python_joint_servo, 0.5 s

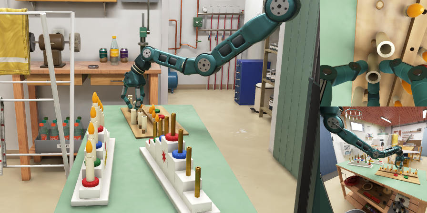R joints 22 44 57 14 -65 158, 639 -199 65, 0 0 -100, -100 3 0, 20, tips 0 -19 152, 16 9 152, -15 9 152. Torso joints 681. Base. Camera 343 1350 479, 11 -96 -25, -99 -12 1
arm.servo_j([0.381, 0.776, 1.003, 0.246, -1.128, 2.756])
arm.gripper.move(0.020)
arm.move_thumb(0.000, -0.019, 0.152)
arm.move_index(0.016, 0.009, 0.152)
arm.move_middle(-0.015, 0.009, 0.152)
torso.move(0.681)
base.move(0.000, 0.000, 0.000)

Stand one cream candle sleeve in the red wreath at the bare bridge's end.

arm.servo_j([0.381, 0.780, 1.024, 0.243, -1.152, 2.763])
arm.gripper.move(0.000)
arm.move_thumb(0.000, -0.006, 0.147)
arm.move_index(0.000, 0.000, 0.144)
arm.move_middle(0.001, 0.000, 0.143)
